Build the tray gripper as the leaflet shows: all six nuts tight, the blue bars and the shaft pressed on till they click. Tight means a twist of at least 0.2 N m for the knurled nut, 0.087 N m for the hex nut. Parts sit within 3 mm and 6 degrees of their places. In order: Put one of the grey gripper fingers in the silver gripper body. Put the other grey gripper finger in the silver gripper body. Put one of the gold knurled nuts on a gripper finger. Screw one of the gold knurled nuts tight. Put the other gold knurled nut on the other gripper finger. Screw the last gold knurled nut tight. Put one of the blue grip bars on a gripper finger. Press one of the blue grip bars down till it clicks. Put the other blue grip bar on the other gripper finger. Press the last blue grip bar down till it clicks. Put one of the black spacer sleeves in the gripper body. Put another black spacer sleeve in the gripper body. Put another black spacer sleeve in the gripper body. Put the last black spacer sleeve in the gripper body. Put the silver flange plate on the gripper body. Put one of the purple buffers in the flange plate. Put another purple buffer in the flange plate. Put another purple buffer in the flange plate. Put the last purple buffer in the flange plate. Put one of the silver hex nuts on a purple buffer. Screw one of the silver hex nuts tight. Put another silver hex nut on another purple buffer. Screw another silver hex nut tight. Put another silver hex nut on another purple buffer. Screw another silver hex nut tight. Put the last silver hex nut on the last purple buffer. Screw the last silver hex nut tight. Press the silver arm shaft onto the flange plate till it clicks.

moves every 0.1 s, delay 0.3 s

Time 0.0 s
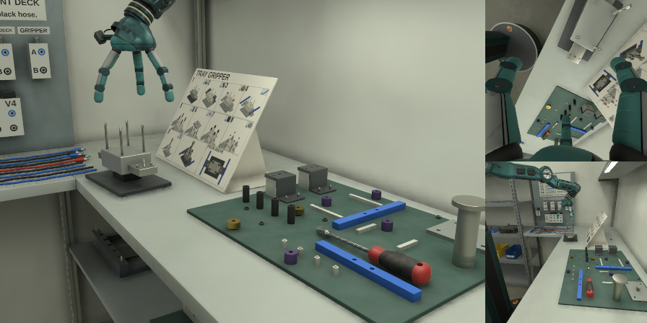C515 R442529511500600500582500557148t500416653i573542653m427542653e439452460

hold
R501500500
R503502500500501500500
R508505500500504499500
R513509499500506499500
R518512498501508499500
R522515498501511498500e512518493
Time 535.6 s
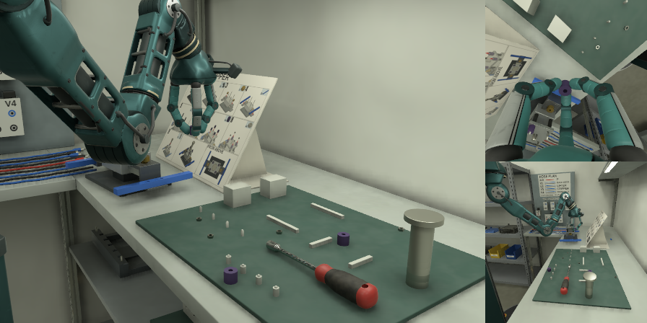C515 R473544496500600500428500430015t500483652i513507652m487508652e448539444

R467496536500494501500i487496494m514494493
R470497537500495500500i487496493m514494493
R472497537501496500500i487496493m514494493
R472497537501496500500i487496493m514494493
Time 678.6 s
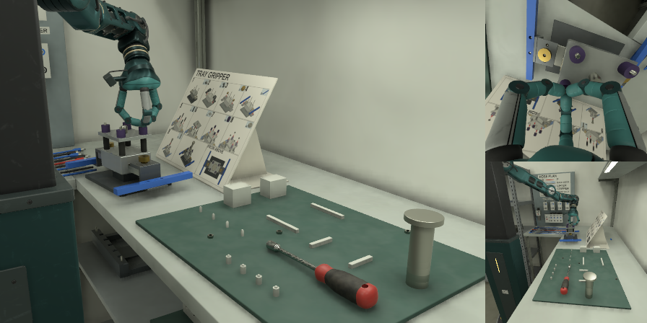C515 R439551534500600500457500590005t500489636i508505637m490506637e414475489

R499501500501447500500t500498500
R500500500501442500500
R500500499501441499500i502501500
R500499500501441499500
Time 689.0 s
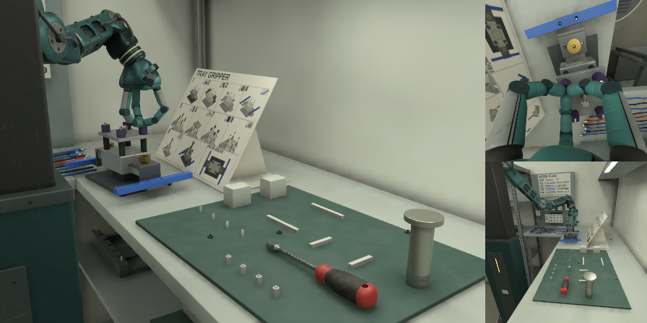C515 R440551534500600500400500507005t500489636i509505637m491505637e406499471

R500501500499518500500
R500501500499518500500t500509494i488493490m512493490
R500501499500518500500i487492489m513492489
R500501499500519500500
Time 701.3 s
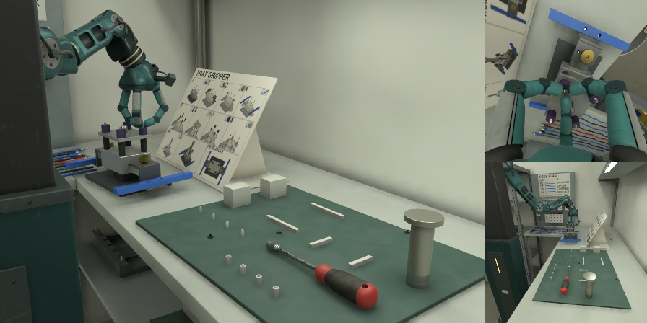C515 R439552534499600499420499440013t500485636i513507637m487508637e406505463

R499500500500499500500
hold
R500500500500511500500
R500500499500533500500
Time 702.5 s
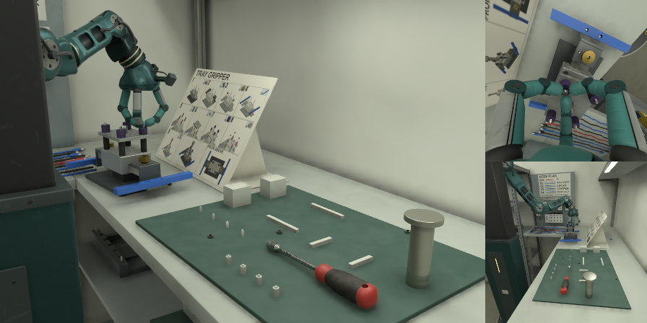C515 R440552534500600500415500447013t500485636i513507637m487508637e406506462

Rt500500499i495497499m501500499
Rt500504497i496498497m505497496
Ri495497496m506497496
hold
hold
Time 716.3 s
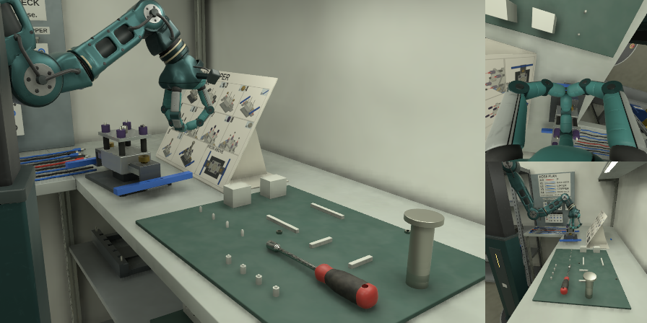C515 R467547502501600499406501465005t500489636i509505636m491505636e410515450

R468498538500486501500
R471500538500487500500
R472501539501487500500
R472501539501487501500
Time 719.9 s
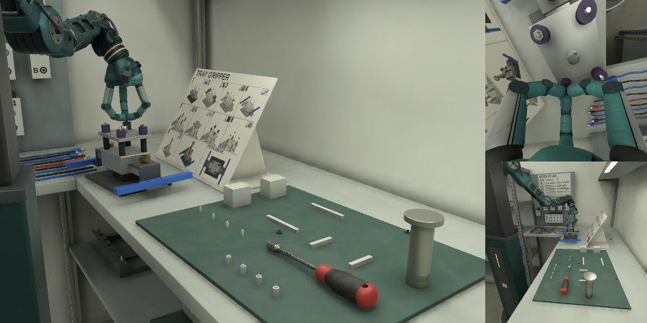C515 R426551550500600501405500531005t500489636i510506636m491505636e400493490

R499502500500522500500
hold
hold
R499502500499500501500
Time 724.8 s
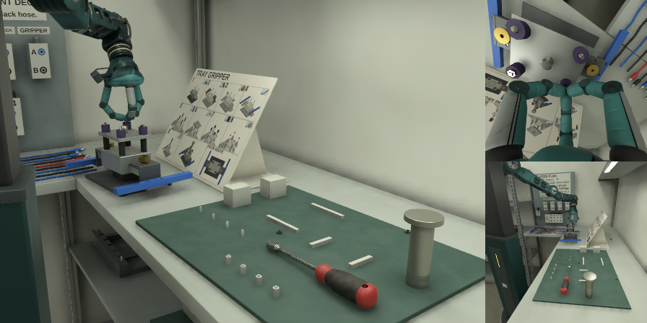C515 R426551550500600500449500586005t500489636i509505636m491505637e405475503

R500501500500466500500t500497500i503502500
R500501500500456500500t500497500m497501500
R500500500500448500500
R500500500500443500500m498501500
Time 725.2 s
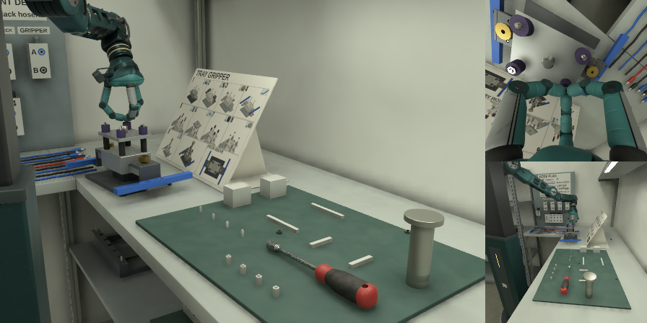C515 R426551550500600500439500579007t500488636i510506636m490506636e404479501

R500500499501442499500
R500500499501442499500t500500501i501500500
R500500499500442500500
R501500500500442500500
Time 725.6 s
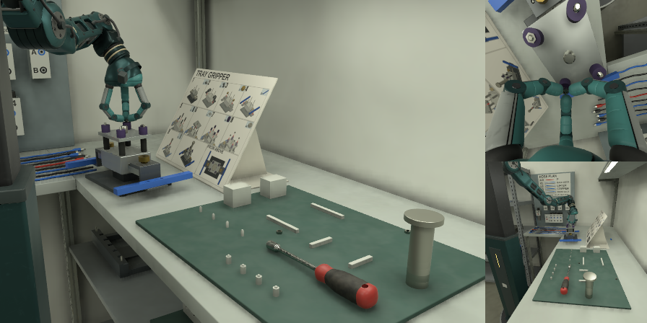C515 R426551551499600499402500521012t500485636i512507636m488507637e400495489

R501500500500441500500
R501500500501452500500
R501500500501474500500
hold
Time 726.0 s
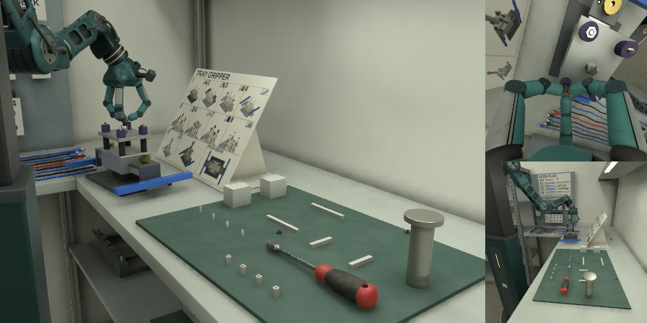C515 R426551550500600499419500441013t500485636i513507636m487508637e400505477

hold
hold
hold
Rt500505500i496498500m505497500
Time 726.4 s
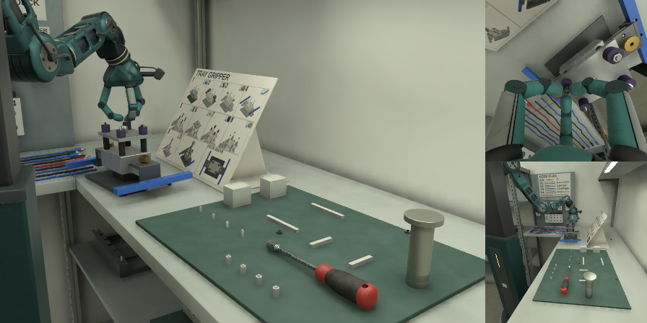C515 R426551550501600500452500412013t500485637i513507636m487508637e402507472

hold
Rt500505500i496498500
Rt500500499i500500499m505497500
Rt500502498i497499498m503499498
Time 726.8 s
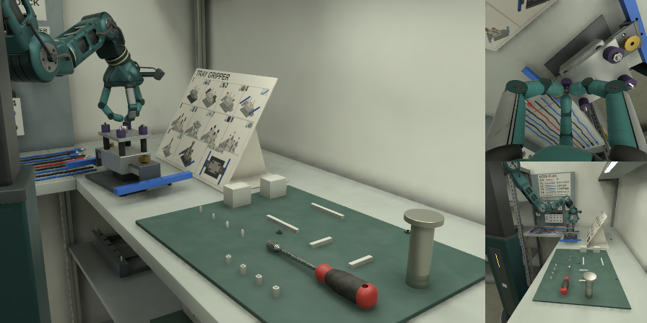C515 R426551550501600500452500413009t500488637i511507636m489507637e402507472

R500500500500504500500t500503497i495497496m504497496
R500501499500523500500t500502499i496498498m502499497
R500501500500544501500
R500501500500556500500t500502499
R500501500500559500500t500503499m503498498
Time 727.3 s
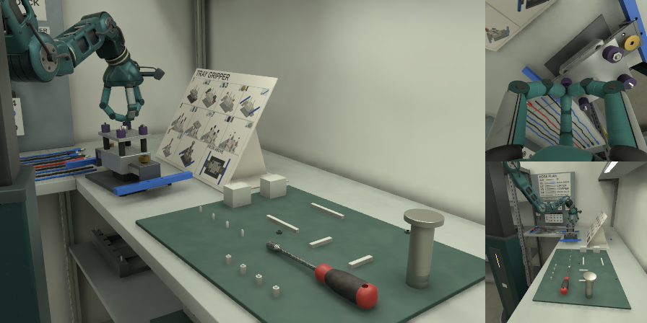C515 R426551550501600500450500413005t500489636i510506636m491505637e401507472

R500501500499559499500
R499501500499559500500i496498497m504498497
R499501500500558500500
R499501500500557500500
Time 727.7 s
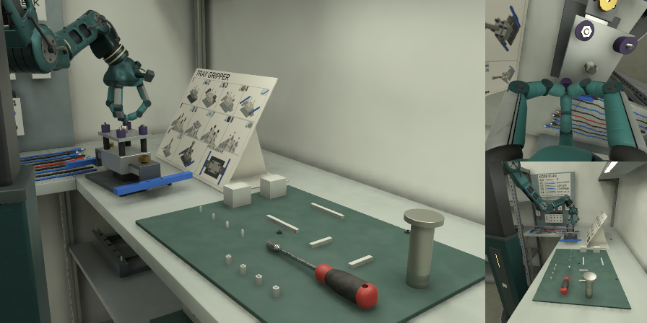C515 R426551550500600500406500467005t500489636i510506636m491505636e399503480

R499501500499552500500
R499501500499546500500
R499501500500537500500
R499501500500522500500
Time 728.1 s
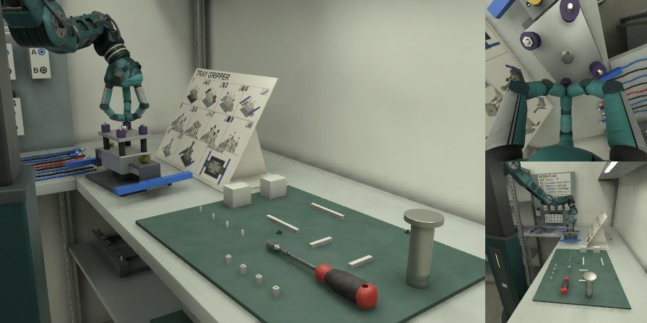C515 R426551550500600501412500548005t500489636i510506636m491505636e401490493

hold
Ri497498498m503498497
Ri497497498m504497497
R499501500t500502499i498498498m503498498
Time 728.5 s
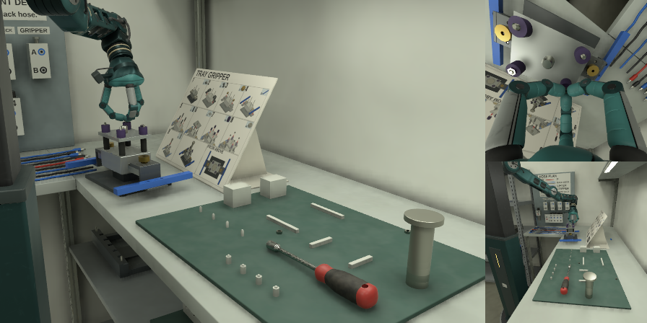C515 R426551550501600500448501585005t500489636i510506636m491505636e405475503

Rt500501500i499500500m501500500
R499501500500494500500t500499500i501500500m499500500
R499502500500480500500t500498500i502501500m499501500
R499502500500467500500t500497500i503501500m498501500
R499501500500458500500t500497500m497502500
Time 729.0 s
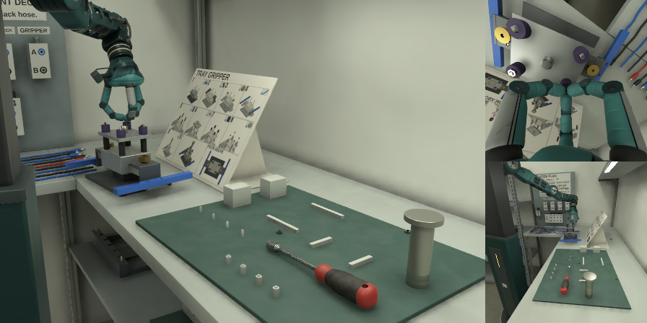C515 R426551550501600500448501586005t500489636i510506636m491505637e405475504

R500500500500450500500t500497500
R500500500500443500500
R500500500500441500500
R501500499501441500500
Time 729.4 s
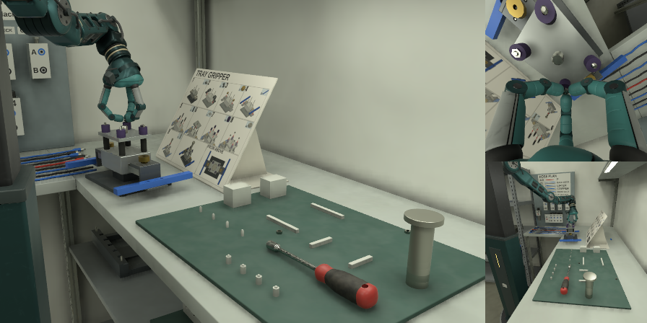C515 R426551550500600499415500552011t500486636i512507636m489507636e401487496

R501500499501441500500
R501500499501442500500i501500500
R501500500501442500500
R501500500501451500500
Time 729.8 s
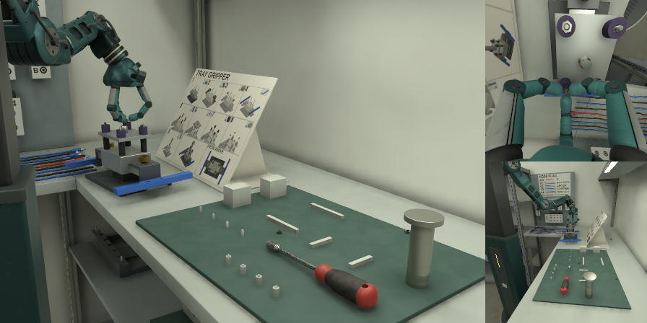C515 R426551550500600499404499471013t500485636i512507636m487507636e399501483

R501499500501472499500
hold
hold
R500501500500500501500
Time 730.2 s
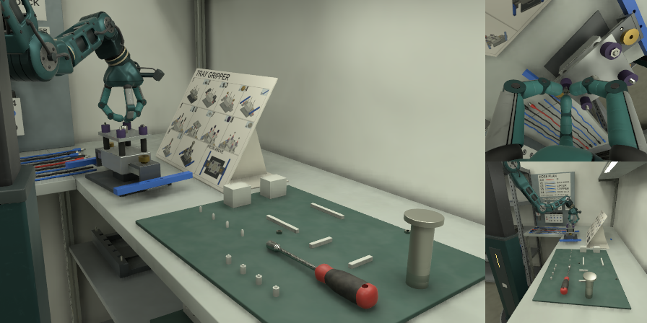C515 R426551550500600500449500414013t500485636i513507636m487507636e401507473

hold
R500500500t500504500i497498500m504498500
Ri496498500
Rt500504500m504498500
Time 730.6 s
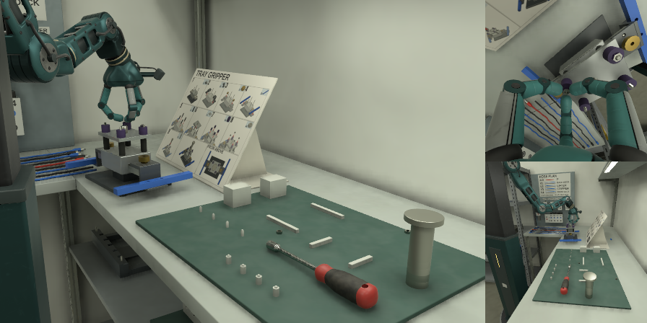C515 R426551550500600500452500412014t500485636i513507636m487507636e402508472

Rt500504501i496498500m504497500
Rt500504501i501500500m500500499
Rt500500499i498499498m502499498
R500501499499509500500t500501497i495497496m504497496
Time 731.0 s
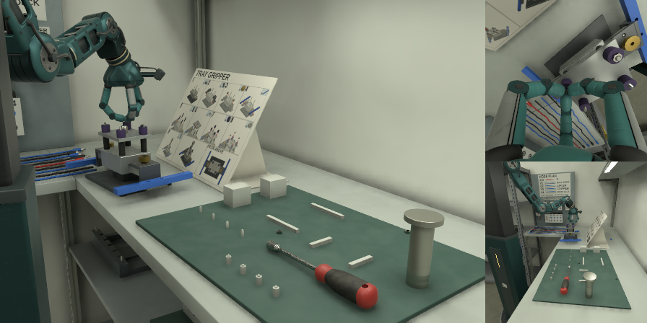C515 R426551550500600500452500412007t500489636i510506637m490506637e402507472

R499502499499530500500t500501497
R499501500500549500500i496498498m504498498
R499501500500557500500
R500501500500559499500
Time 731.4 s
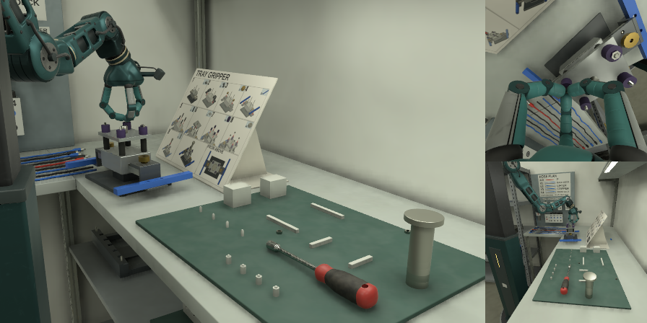C515 R426551550500600500444500417005t500489636i510506636m491505636e401507473

R500501500500559499500
R500501500500559499500
R500501500499559500500
R500501500499556500500
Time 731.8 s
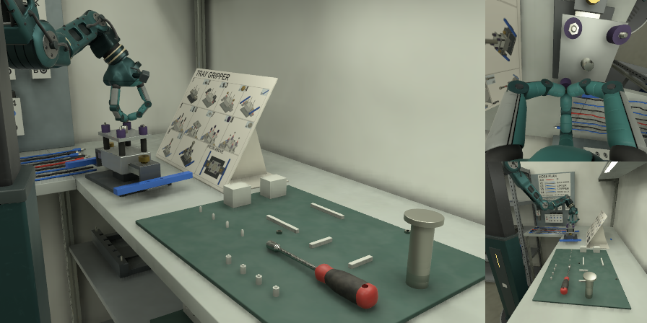C515 R426551550500600500401500483005t500489635i510505636m491505636e399502481

R500501500500549500500
R499501500500543500500
R499501500500533500500
R500501500499518500500
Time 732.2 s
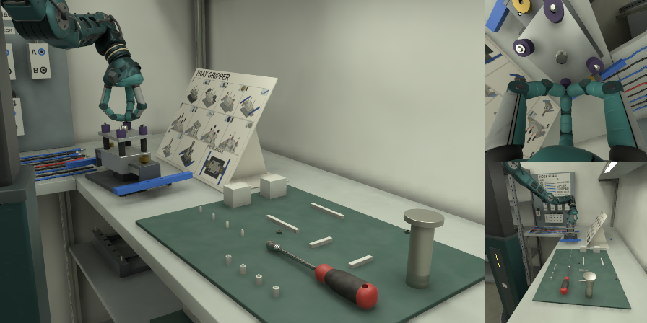C515 R426551550501600500420500560005t500489635i509505636m491505636e401489495

hold
hold
Ri498498499m503498499
Rt500501499i499499499m502499499
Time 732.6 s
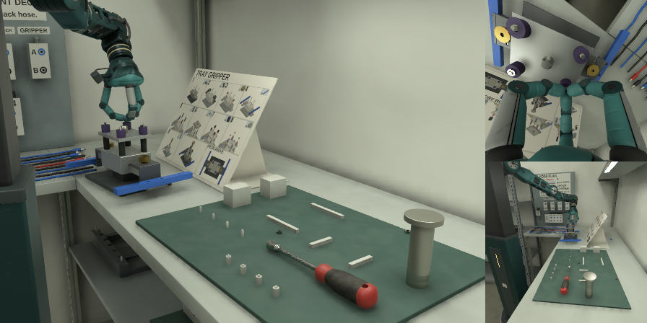C515 R426551550501600499449501586005t500489635i509505636m491505636e405474504

Rt500501500i499500500m501500500
R499502500501492501500t500499500i501500500m499500500
R499502500501477501500t500498500i502501500m498501500
R499501500500465500500t500497500i503502500m497502500
R499501500500456500500
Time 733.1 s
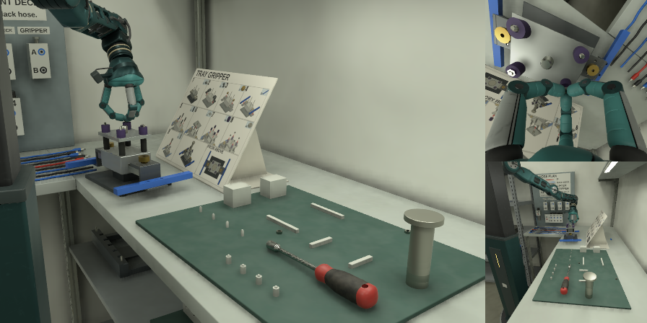C515 R426551550501600499448501585005t500489636i509505636m491505636e405473504

R500500500500448500500
R500500499500443499500m499501500
R500500499501441499500
R501500499500442500500
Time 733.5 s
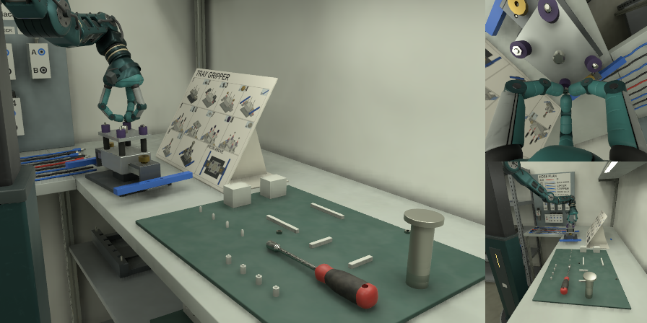C515 R426551551499600500412500548011t500486636i512507636m488507636e401487496

R501500499500442500500
R501500500500441500500
R501500499501441500500t500499501
R501500500501454500500
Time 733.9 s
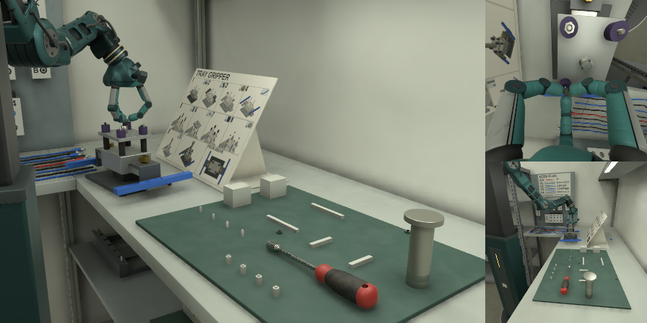C515 R426551550500600499405500468012t500486636i513507636m488507636e399501482

R501500500501477500500
Rm499500500
hold
R499500500500500500500
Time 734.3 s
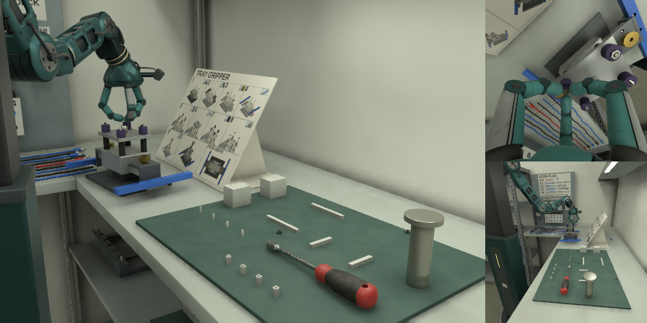C515 R426551550501600500450500413013t500485636i513507636m488507636e401507473

hold
Rt500505500i496498500m504498500
hold
Rt500505500m504498500
Rt500505500i501500500m504498500
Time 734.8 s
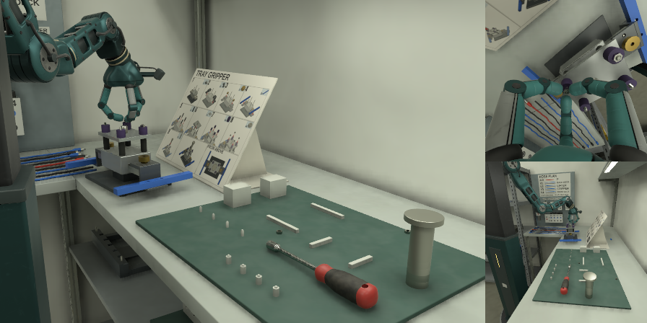C515 R426551551501600500452500412013t500485636i513507636m487508636e402508472

Rt500499500m504498500
Rt500501498i497498498m502499498
R500502499500513500500t500503497i495497497m504498496
R500502499500535500500
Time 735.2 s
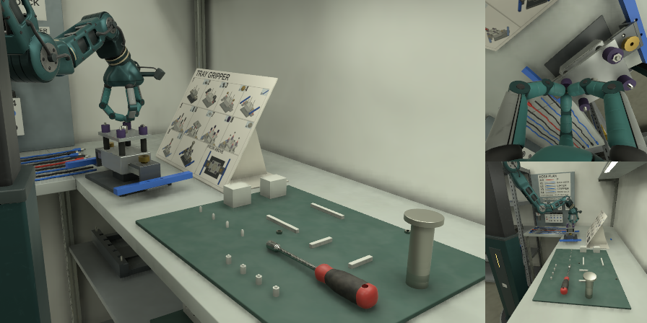C515 R426551550501600500452500412006t500490637i510506637m490505637e402507472

R500502500499552501500t500503499m503498498
R500502500499558500500t500503498
R500502500500559499500
R499502500500559499500
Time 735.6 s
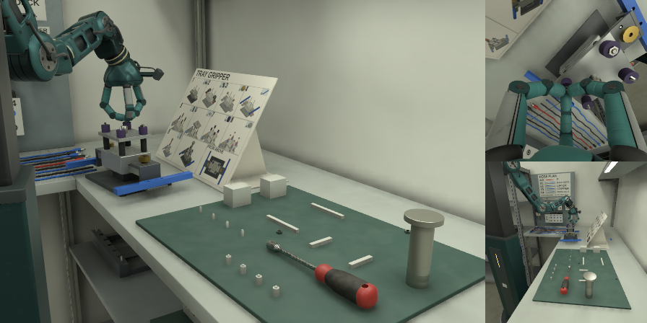C515 R426551550500600500434501425005t500489636i510506636m491505636e401507474

R499502500500559500500
R499502500499559500500
R499501500499556500500
R499501500499549500500
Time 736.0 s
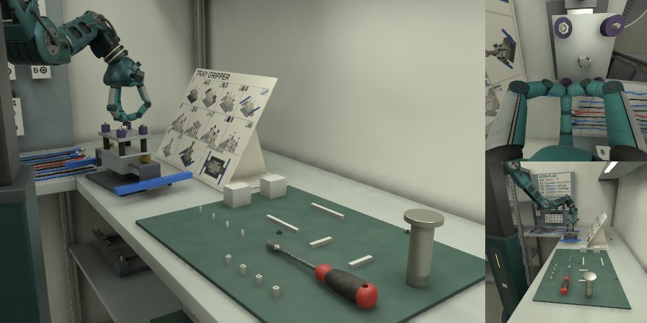C515 R426551550500600500400500497005t500489636i510506636m491505636e399499485

R499501500499543500500
R499501500499531500500
R499501500500515500500
Rt500502499i497497498m502498498
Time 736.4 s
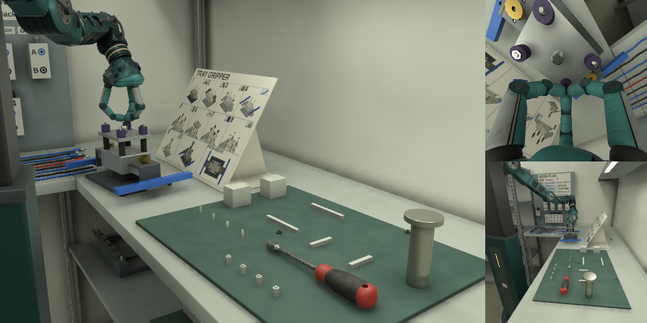C515 R426551550500600500427500568005t500489636i510506636m491505636e402484498

Rm503497497
Rt500503499i496497497m503497497
Rt500501500i498499499m502499499
Rt500499500i501500500m500500501
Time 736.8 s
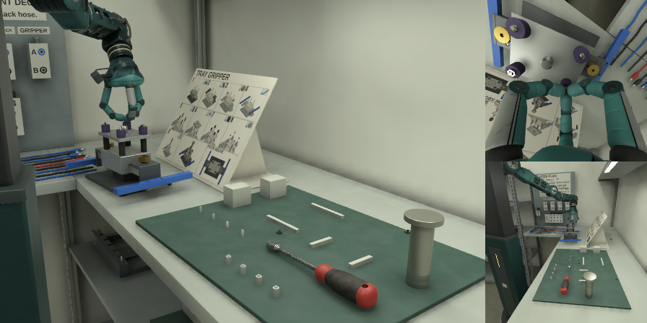C515 R426551550501600500449500586005t500489636i510506636m491505636e405475503

R499502500500489500500m499501500
R499502500500474500500t500498500i502501500m498501500
R499501500499463500500t500497500i503502500m497502500
R499500500500454500500
R500500500500447500500t500498500i501501500
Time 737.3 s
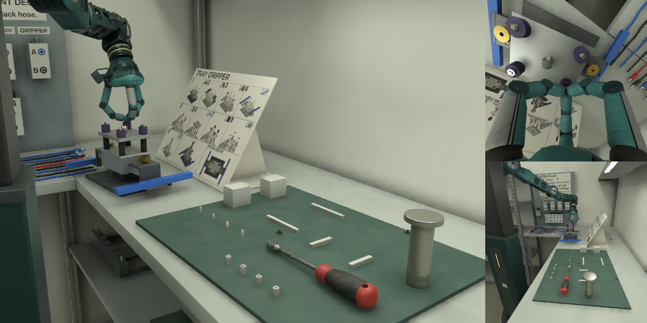C515 R426551550501600500444500583006t500489636i510506636m491505636e404477502

R500500499500443500500t500499500
R500500499500441500500
R501500499501441499500m499501500
R501500499501441499500t500500501
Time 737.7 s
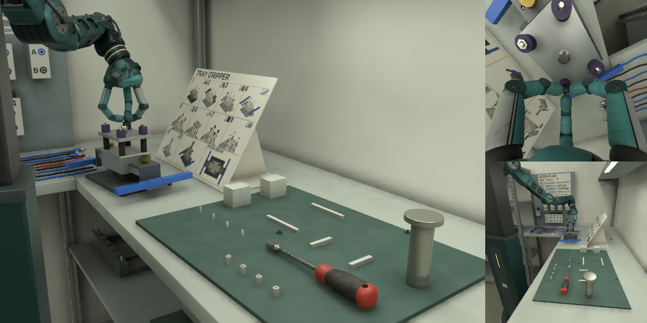C515 R426552551500600500406500535012t500486636i513507636m488507636e400492492

R500500499500442500500
R501500500500443500500
R501500501501458500500
R501500500501481500500
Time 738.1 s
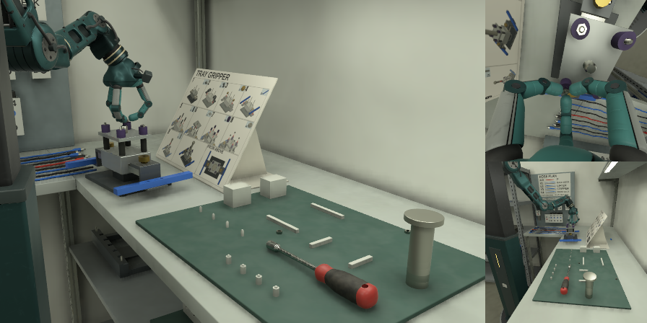C515 R426552550500600499411500453013t500485636i513507636m487507636e399504478

hold
hold
R500500500500500500500
R500500500
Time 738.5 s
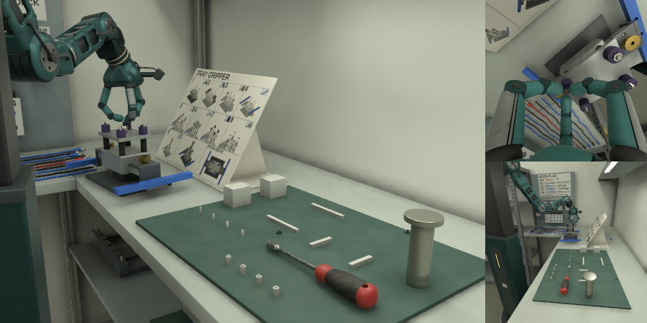C515 R426551550501600500451500413013t500485637i513507636m487508636e402507472

Rt500504500i497498501m503498500
Rt500505500i496498501m504498500
Rt500505500m504498500
Rt500505500m504497500
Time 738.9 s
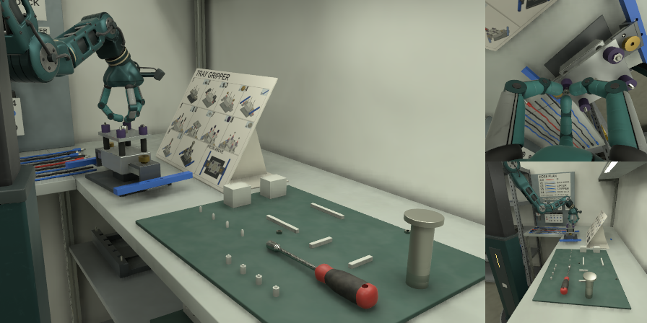C515 R426551550501600500452500412013t500485637i513507636m487507636e402508472

Rt500500499i499499499m501500500
Rt500502498i496498497m503498498
R499501499500507500500t500503497i494497496m504498496
R500501499500528501500t500502498i496498497m503498497
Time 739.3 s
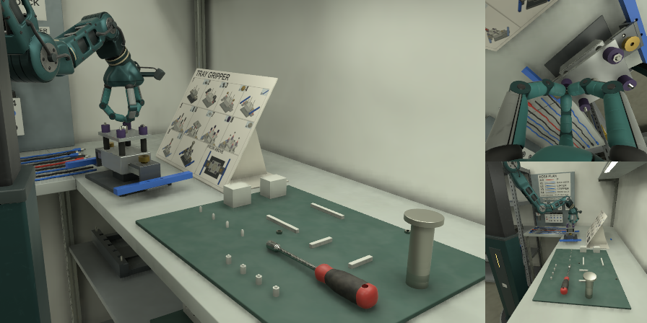C515 R426551550501600500452501413006t500490637i510506638m490506637e402507472

R499501500500547501500
R499501500499557500500t500503498i496498497
R499501500499559499500
R499501500500559499500
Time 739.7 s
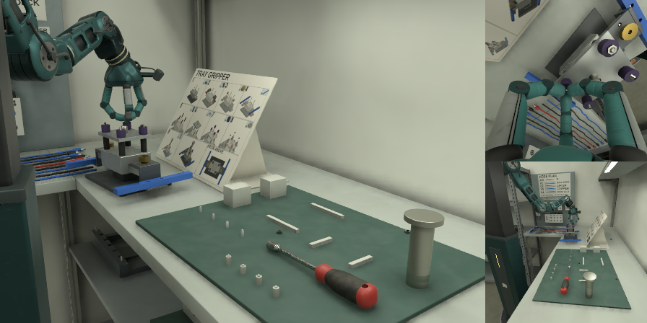C515 R426551550500600500431500427005t500489636i510505636m491505636e401507473

R499501500500559499500
R499501500500559500500
R499501500499557500500
R499501500499550500500
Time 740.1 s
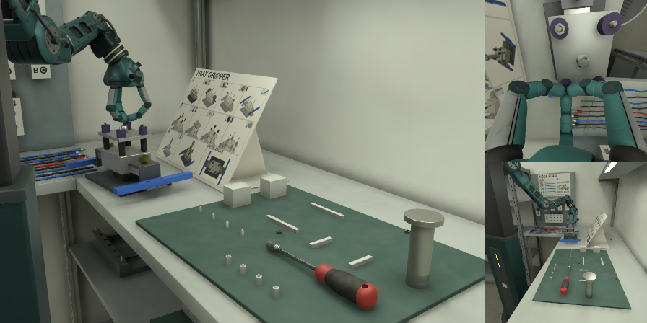C515 R426551550500600501400500502005t500489636i509505636m491505636e399500484

R499501501499544500500
R499501500500535500500
R499501500500520500500
hold
